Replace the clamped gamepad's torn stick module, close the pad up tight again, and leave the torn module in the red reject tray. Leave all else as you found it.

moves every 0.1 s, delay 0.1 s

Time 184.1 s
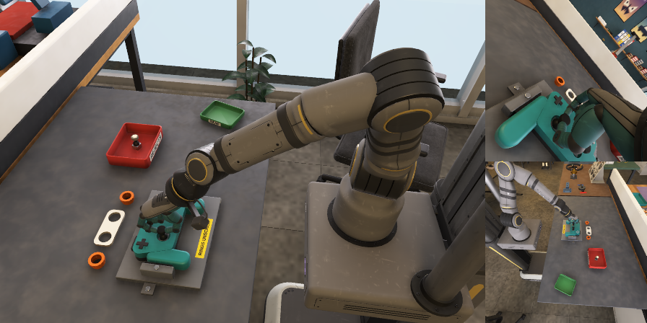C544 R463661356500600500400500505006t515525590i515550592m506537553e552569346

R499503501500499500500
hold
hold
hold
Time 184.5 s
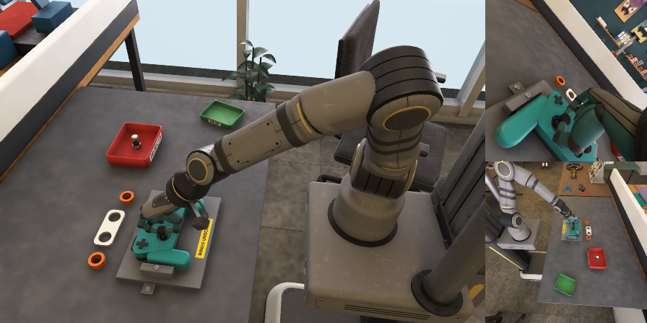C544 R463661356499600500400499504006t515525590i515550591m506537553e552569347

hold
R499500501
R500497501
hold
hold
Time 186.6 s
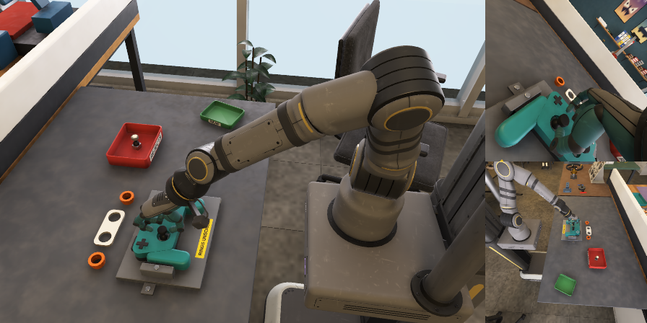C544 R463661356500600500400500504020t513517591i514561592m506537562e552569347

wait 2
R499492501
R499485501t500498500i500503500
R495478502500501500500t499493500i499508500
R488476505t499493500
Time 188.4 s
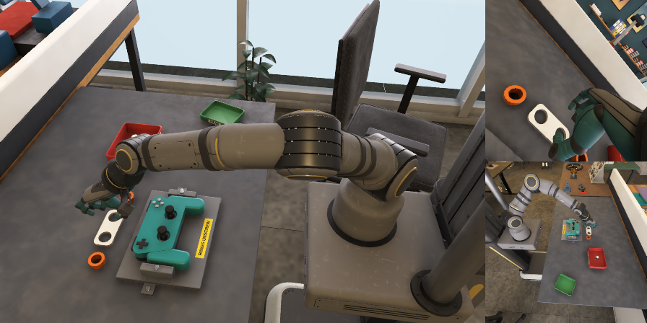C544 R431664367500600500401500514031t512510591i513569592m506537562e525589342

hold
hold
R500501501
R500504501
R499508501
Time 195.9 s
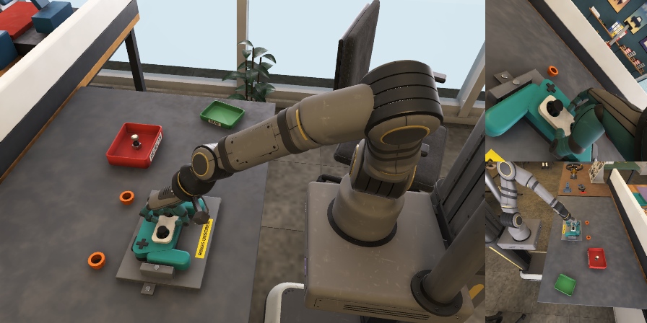C544 R464663363500600500401500514023t513515590i514563591m506538554e551571342

hold
hold
Ri500497499
Rt500501500i500499500
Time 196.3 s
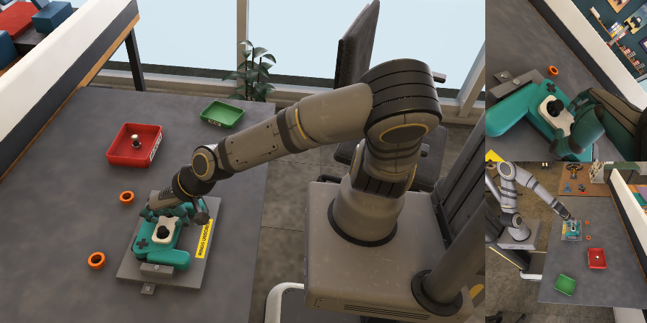C544 R464664363499600500401499514023t513515591i514563591m506538554e551571343

Rt500499500i500501500
R500501501t500498500
Rt499498500i500502500
Rt500497500i500503500
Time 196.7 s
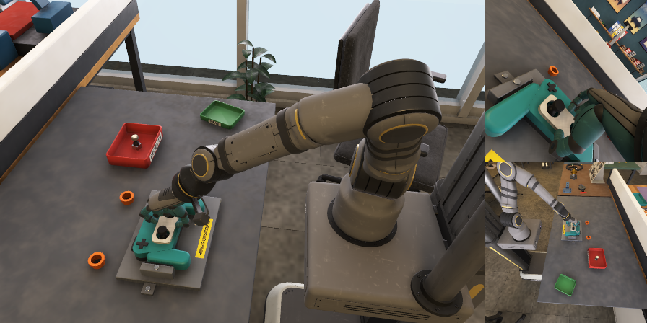C544 R464664362500600500401500514025t513513591i514564591m506538554e551571343

Rt499495501i499506501m500500501
Rt499497500m500499504
Rt500498500m500499506
Rm500499506
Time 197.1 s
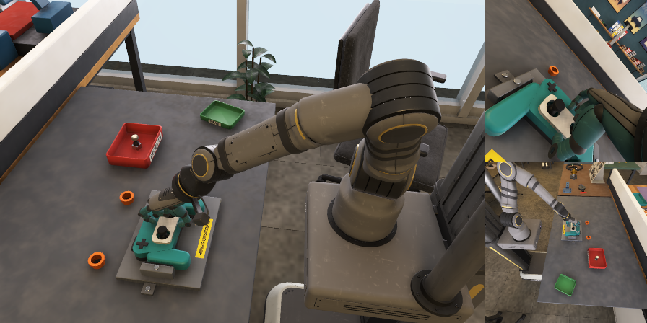C544 R464664363500600500401500514032t512509591i513569592m506537557e551571343

Rm500500504
Rm500500503
hold
hold
R500493501
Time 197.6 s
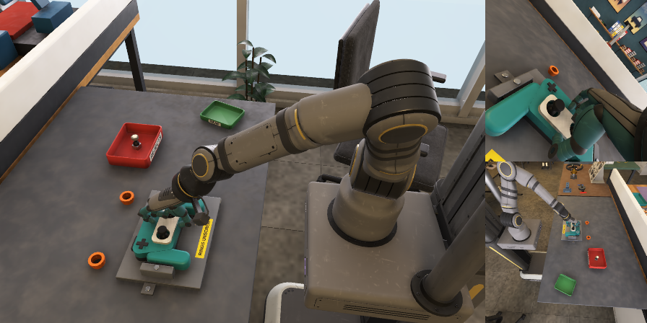C544 R464664363500600500401500514032t513509591i513570592m506537562e551571343

R500485501
R499474501
R498468500500498500500
R492471497500491500500
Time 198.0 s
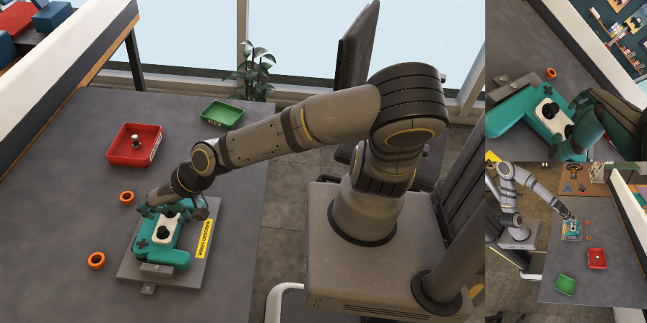C544 R464658363500600500401500514032t513509591i513570592m506537562e554571340

R483479492500480499500e492495515
R468488486500465499500e471499521
R455494480500451500500e451509519
R445499475500440501500
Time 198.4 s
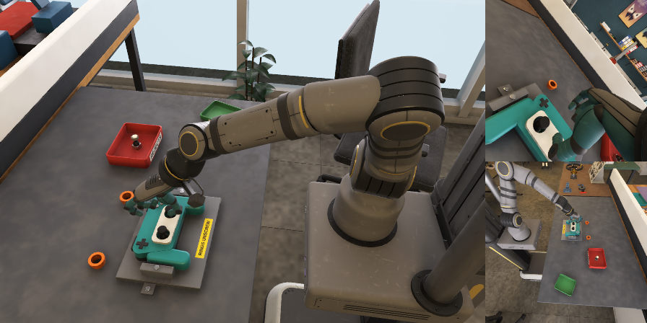C544 R457653359501600501401501485032t513509591i513570592m506537562e549571344

R439505472499434501500e421543508
R438514472498433501500e415565505
R442523474497436501500e416581508
R455527479497447500500e431580514
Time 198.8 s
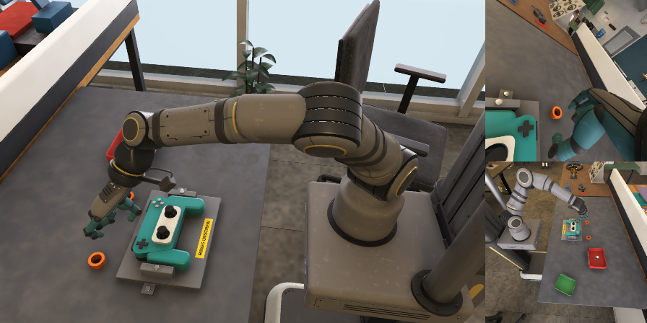C544 R438655350500600502432501427032t513509591i513570592m506537562e524586346

R470526484498460500500e450567517
R484519490498475500500
hold
R498505498
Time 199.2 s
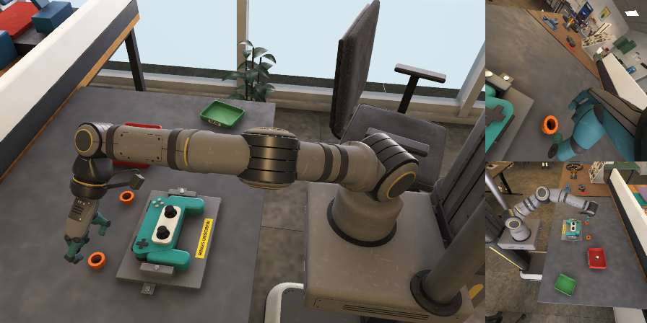C544 R430661346500600501461500408032t513509591i513570592m506537562e512603350

hold
hold
hold
hold
Rt500499503i500502504m499500504
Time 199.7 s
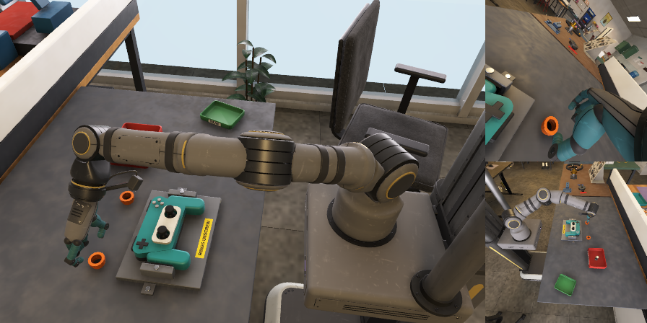C544 R430662346500600500462500407032t513509591i513570592m506537562e512604350

Rt502494509i502509511m499504519
Rt500488512i504516512m499522536
Rt499484508i505515507m500544536
Rt500488504i505506503m500544522
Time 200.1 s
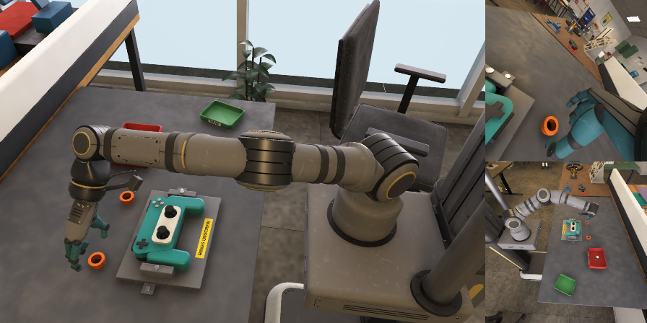C544 R430662346500600500462500407062t513497603i516587604m504556599e512604350

Rt500493500i504501500m502532506
Rt500497500i502501500m501516500
hold
hold
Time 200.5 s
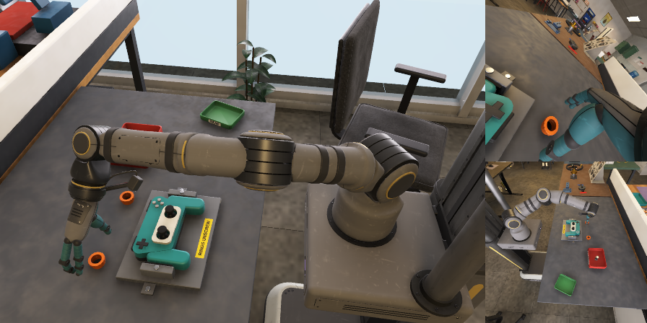C544 R430662346500600500462500407081t513490603i520588605m505589605e512604350

hold
R500501500t500501500i500498500m500498500
R500503500t500507501i500493501m500492500
R500506500t500512501i500488501m500487500
R500508500t500515500i500487500m500487500
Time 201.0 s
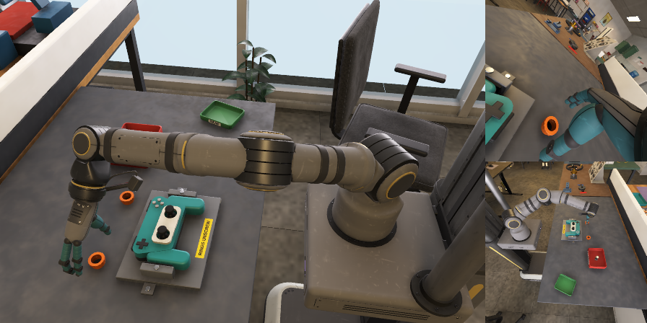C544 R430662346500600500462500407078t513494604i520584605m505584605e512604350

R500511500t500512500i500488500m500488500
R500512500t500504500i500499500m500496500
R500513501t500508500i500496500m500495500
R500512501t500504500i500498500m500498500
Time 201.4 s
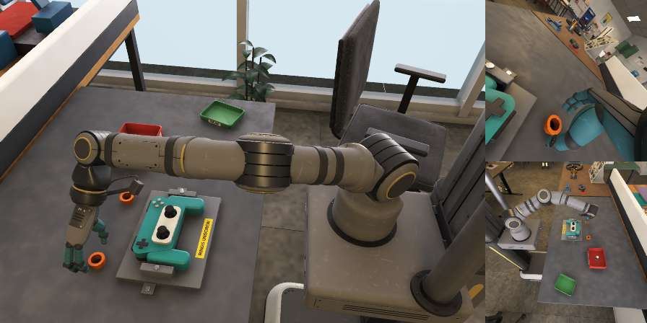C544 R430666346500600500462500407054t513506604i520573605m505572605e511606350

R500510501t500504500i500496500m500495500
R501507501t500503500m500498500
R501504501t500511499i500495500m500495499
Rt500501500i500499500m500499500
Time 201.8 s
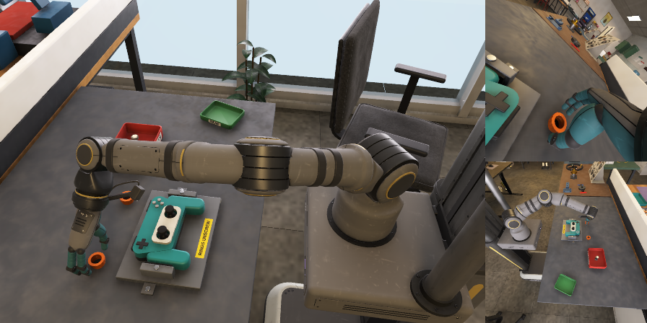C544 R430669346500600500462500407044t513512604i520569605m505568605e511607350

Rt500497500i500499500
R500500500t500500501i500497500m500498501
Rt500504500i500495500m500496500
Ri500495500m500495500
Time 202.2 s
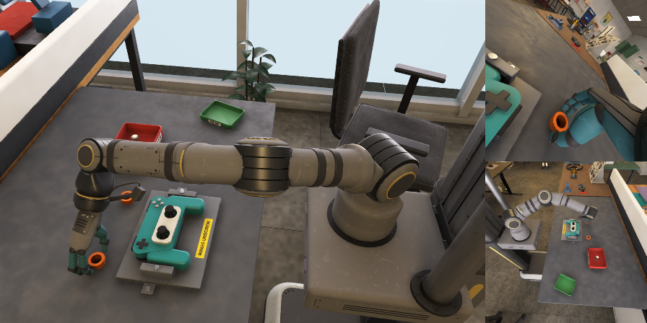C544 R430669346500600500462500407039t513514605i520566605m505566605e511607350

Rt500505500i500495500m500495500
Ri500495500m500495500
Rt500504500i501495500m500495500
Rt499500500i500499500m501500500
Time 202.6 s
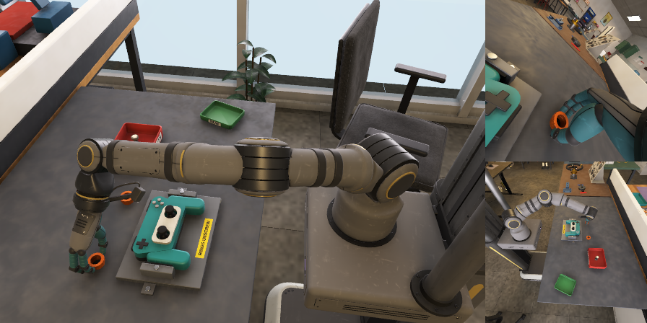C544 R430669346500600500462500407029t513519605i520560606m505560605e511607350

Rt500508498i500497499m500497499
Rt501516496i499493498m500494498
Rt502521494i499490498m499491497
hold
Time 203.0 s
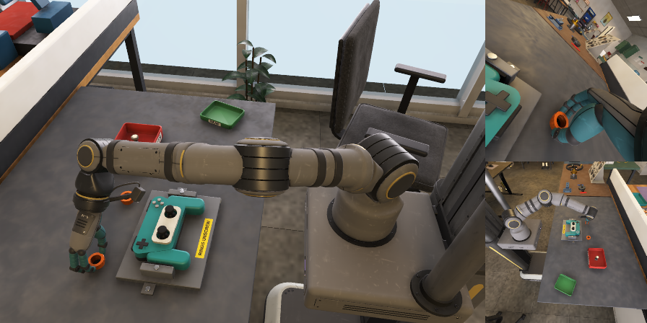C544 R430669346500600500462500407026t513521604i520559605m505560605e511607350

Rt502520494i498489497m500489496
Rt502519494
hold
hold
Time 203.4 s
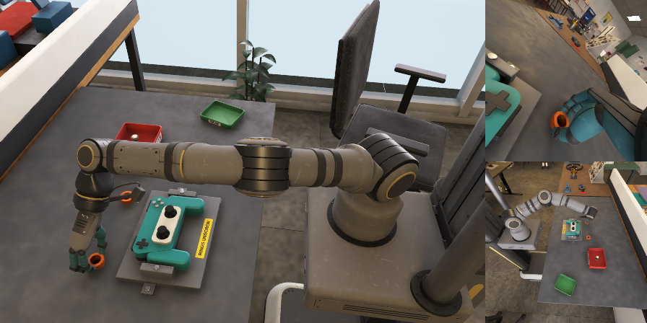C544 R430669346500600500462500407025t513521604i520559605m505559605e511607350

hold
R501499501
hold
hold
R500499501
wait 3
R500495501
R500490501
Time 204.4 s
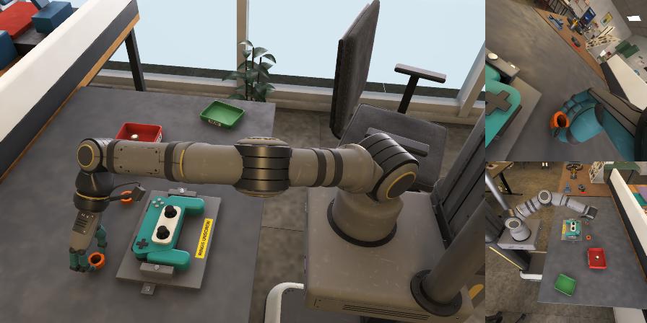C544 R430669346500600500462500407025t513521604i520559605m505559605e511607350

R500482501
R501477501
R501477501
R501480501
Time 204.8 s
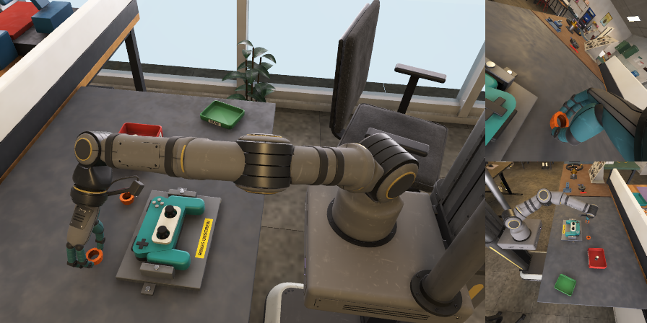C544 R430663346500600500462500407025t513521604i520559605m505559605e512604350

R500487501
hold
hold
hold
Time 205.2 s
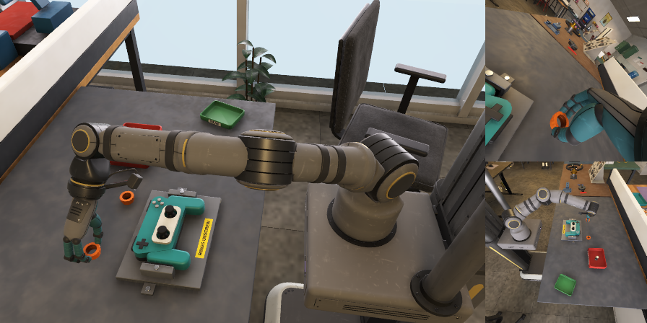C544 R430660346500600500462500407025t513521604i520559605m505559605e512603350

hold
R501492500
R503484501
R513475504500497500500
R526471509500494500500
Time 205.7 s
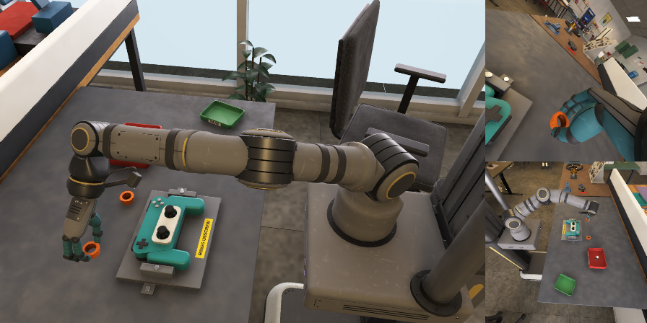C544 R431658346500600500462500407025t513521604i520559605m505559605e513601350

R545476515500490500500
R560484520500486499500
R570493522500484499500
R572498522500483499500
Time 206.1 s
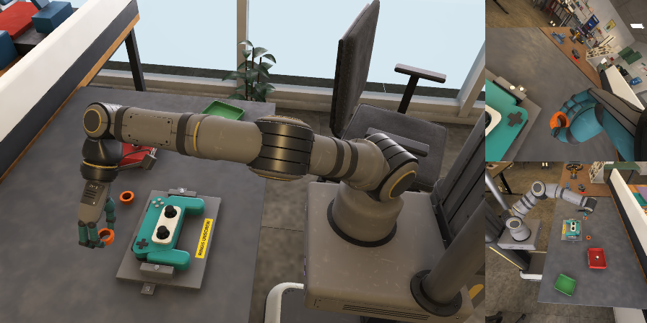C544 R443651350499600500472500404025t513521604i520559605m505559605e521591346

R562501519500486499500
R547503515500489499500
R529503509
hold
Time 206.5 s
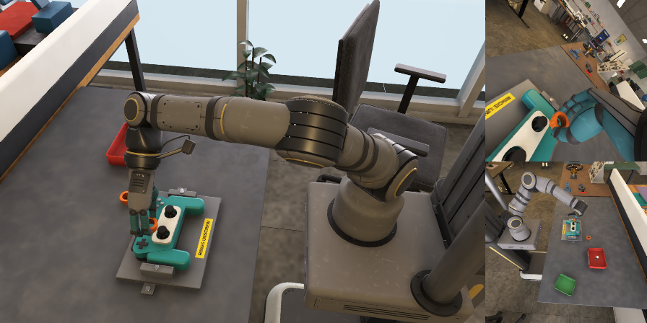C544 R461651355499600500485500401025t513521604i520559605m505559605e528584345

hold
hold
hold
hold
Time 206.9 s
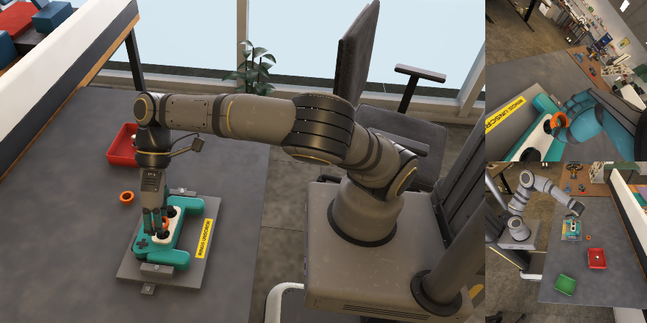C544 R464651356500600500488500401025t513521604i520559605m505559605e529583345

R500503501
R500505501
R500509501500498500500t503520494m500491497
R500511501500496500500
R499512501500493500500
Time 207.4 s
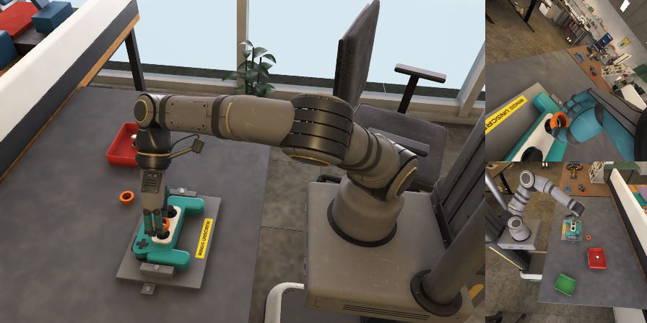C544 R464653356500600500488500401025t514521604i520559605m505559605e528584344

R499512501500490500500
R499509501500486500500
R499506501500481500500
R499504501500478500500
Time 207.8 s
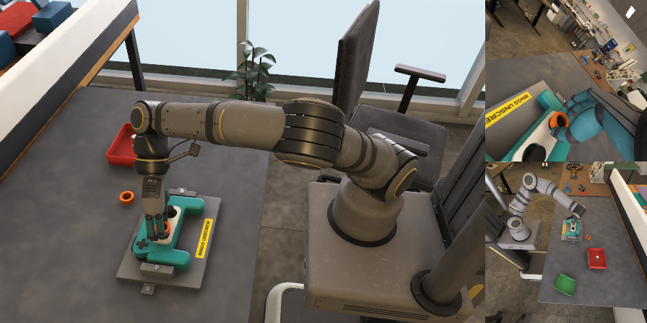C544 R464657356500600500499500400025t514521604i520559605m505558605e524587345

R500502501500476500500
R500501501499475500500
R501501501500475500500
R500501502500475499500
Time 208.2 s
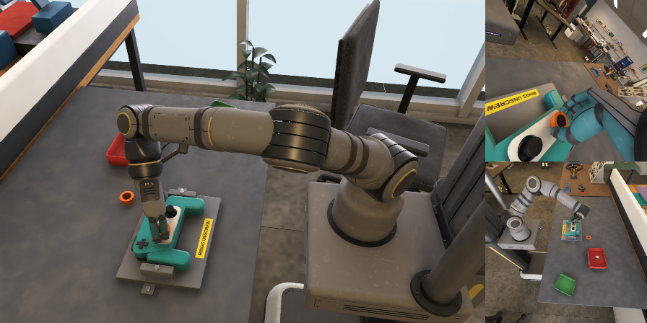C544 R463657356500600500524500403025t514521604i520559605m505558605e521591347

R500501501500476500500
R499502501500478500500
R500503501500482500500
R500504501500488500500
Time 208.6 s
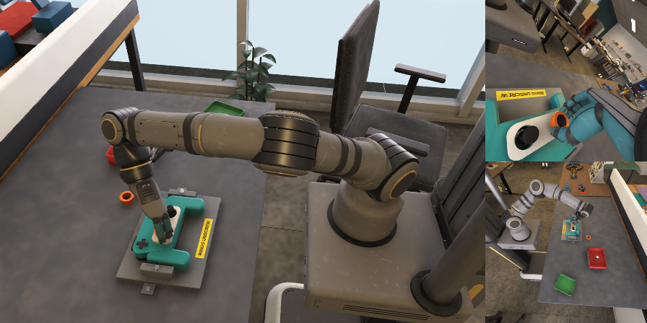C544 R463658356500600500547500412025t515521604i520559605m505559605e518594348

R500505501t500520494
hold
hold
hold
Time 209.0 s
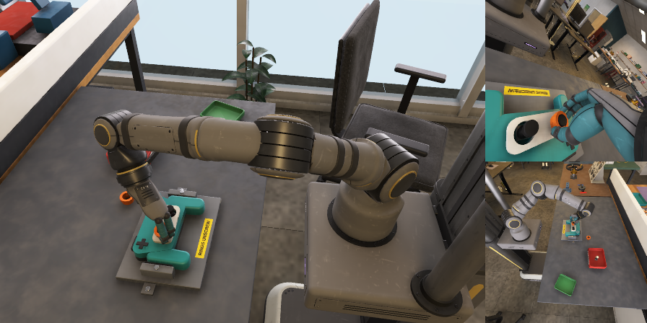C544 R463658356500600500554500416025t514521604i520559605m505559605e517595348

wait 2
Rt500510498i499494499m500495499
Rt501500500i500499500m500499500
Rt500499500i500501500m500501500
Rt500499500i500502500m500502500
Rt500498500i500502500m500502500
Rt500497500i500502500m500502500
Rt500494500i500505500m500505500
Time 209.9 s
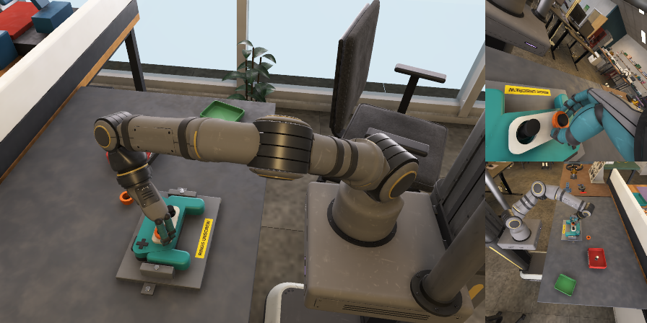C544 R463659356500600500554500416032t514518605i520562605m505562606e517595348

hold
Rt499497500i500501500m501502500
hold
Ri500499500m500499500
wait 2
R500494501
R500488501t500498500i500502500m500502500
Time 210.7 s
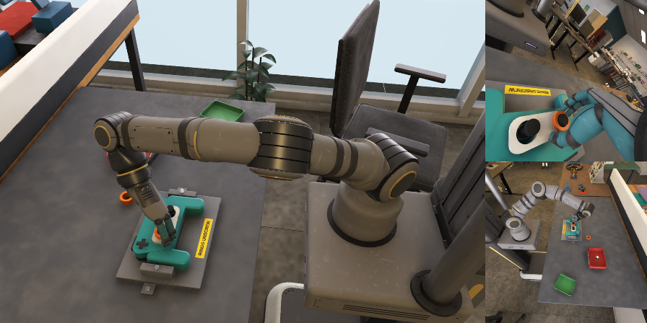C544 R463659356500600500554500416039t513514605i520565605m505565606e517595348

R500483502
R498481503500502500500
R492485510500510500500
R484490519500521500500
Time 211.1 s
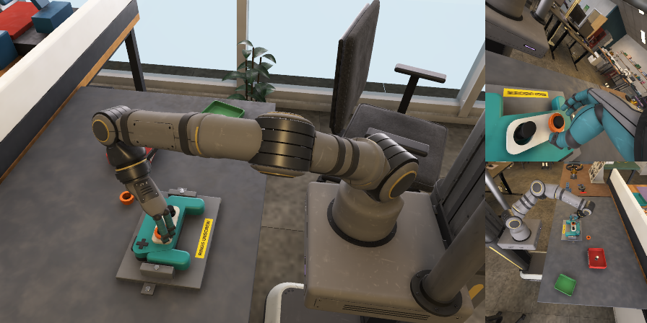C544 R463654357500600500553500415043t513512605i520567605m505567606e518594349

R473495533499537500500
R464499544500549500500
R457503552500559500500
R454508556500563500500
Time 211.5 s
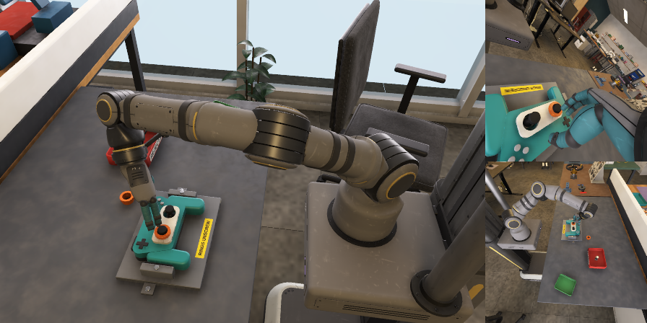C544 R455653366500600500519500402043t513512605i520567605m505567606e515595356

R455516556499563501500
R458522553499559501500e489516512
R466523543500548501500
R475520531500535501500
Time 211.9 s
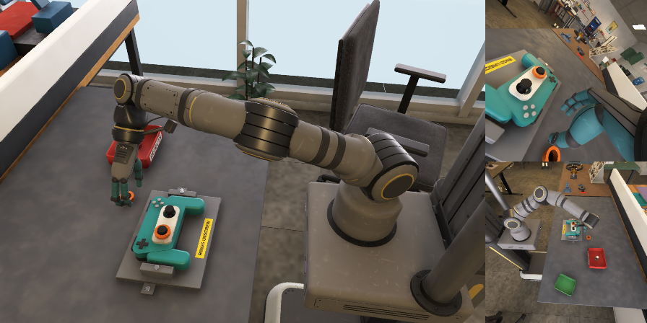C544 R442657382501600500457500410043t513512605i520567605m505567606e511599361

R485513519500521501500
hold
hold
R499501502
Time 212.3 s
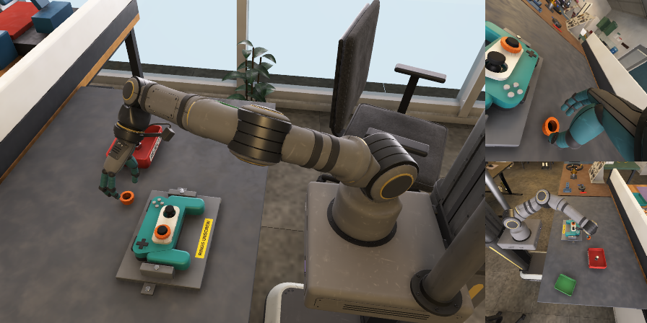C544 R437662388500600499437500423043t513512605i520567605m505567606e510601362

hold
hold
R500502500
R500504499
R499509498
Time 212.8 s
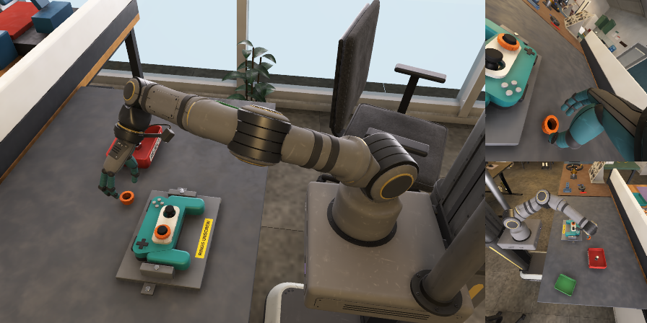C544 R436662388500600500436500423043t513512605i520567605m505567606e510601362

R499512498
R500515499
R500515500
R500513500
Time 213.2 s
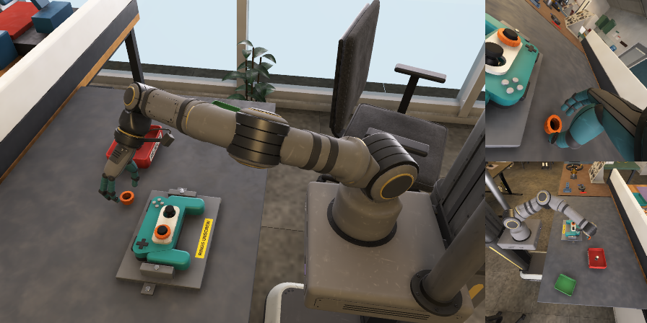C544 R436666387500600500436500423043t513512605i520567605m505567606e509603361

R500510500
R500507500
hold
hold
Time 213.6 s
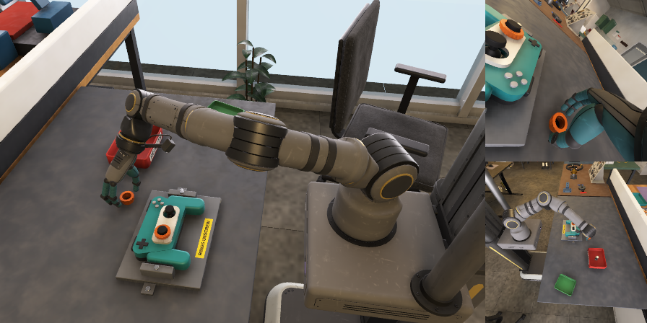C544 R436669387500600500436500423043t513512605i520567605m505567606e509604361

Rt500503500i500497500m500497500
Rt500505500i500495500m500495500
Rt500505500i500495500m500495500
Rt500505500i500495500m500495500
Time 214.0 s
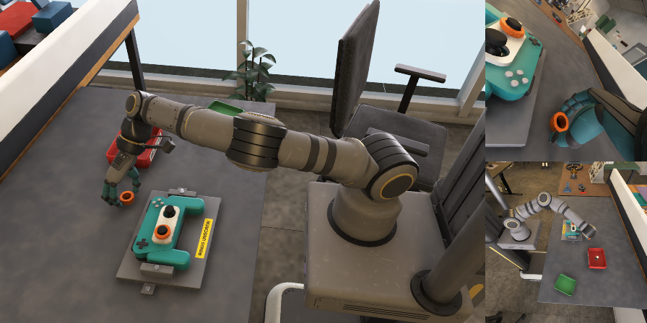C544 R436669387500600500436500423036t513515605i520563606m505564606e509604361

Rt500504500i500494500m500495500
Rt500504500i500494500m500494500
Rt500499500i500496500m500494500
Rt500504499m500498499
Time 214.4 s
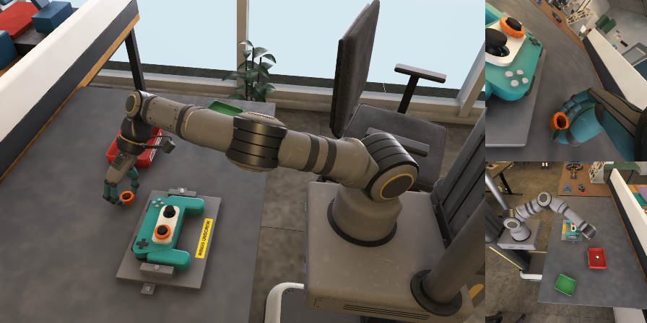C544 R436669387500600500436500423028t513518605i520558606m505558606e509604361

Rt501513497i499495498m500496498
Rt502522494i499492497m500494496
Rt502522494i499491497m500492497
Ri498490497m500490497
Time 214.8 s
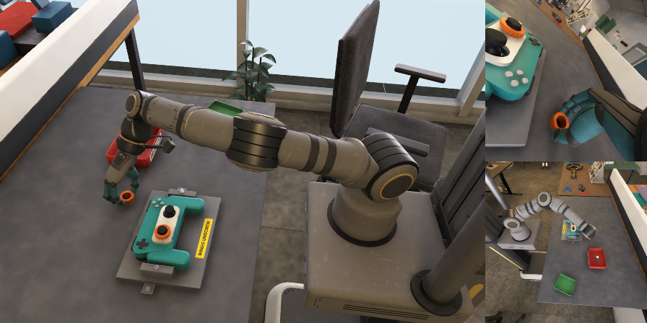C544 R436669387500600500436500423026t513520604i520557605m505558605e509604361

Ri498489497
hold
hold
R500495501
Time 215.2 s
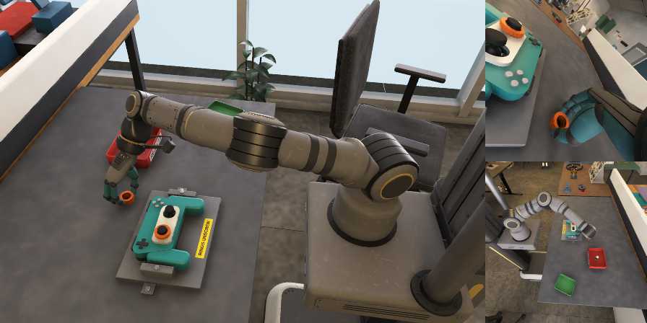C544 R436669387500600500436500423025t513520604i520557605m505558605e509604361

R500490501
R500482501
R500477500
R501477500
